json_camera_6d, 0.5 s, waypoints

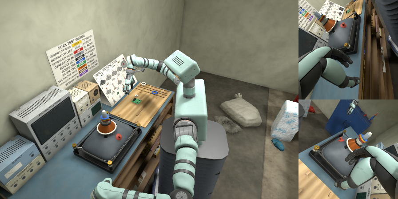R -135 -63 1364, 2 78 62, -39 58 -71, 50, tips 13 8 105, 20 71 105, 5 71 105. L -182 429 920, 0 77 63, 22 62 -76, 36, tips 13 -15 104, 20 -63 106, 6 -64 105. Base. Camera 1868, 0 -78 -63
{"right": {"position": [-0.135, -0.063, 1.364], "rotation": [0.919, 0.227, -0.323, -0.394, 0.578, -0.714], "gripper": 0.050, "thumb": [0.013, 0.008, 0.105], "index": [0.020, 0.071, 0.105], "middle": [0.005, 0.071, 0.105]}, "left": {"position": [-0.182, 0.429, 0.920], "rotation": [0.975, -0.142, 0.171, 0.223, 0.616, -0.755], "gripper": 0.036, "thumb": [0.013, -0.015, 0.104], "index": [0.020, -0.063, 0.106], "middle": [0.006, -0.064, 0.105]}, "base": [0.000, 0.000, 0.000]}

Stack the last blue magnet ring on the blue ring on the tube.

{"right": {"position": [-0.046, -0.101, 1.531], "rotation": [0.872, 0.301, -0.387, -0.490, 0.553, -0.674], "gripper": 0.050, "thumb": [0.013, 0.008, 0.105], "index": [0.020, 0.071, 0.105], "middle": [0.005, 0.071, 0.105]}, "left": {"position": [-0.182, 0.429, 0.921], "rotation": [0.975, -0.143, 0.171, 0.223, 0.615, -0.756], "gripper": 0.036, "thumb": [0.013, -0.015, 0.104], "index": [0.020, -0.063, 0.106], "middle": [0.005, -0.064, 0.105]}, "base": [0.000, 0.000, 0.000]}
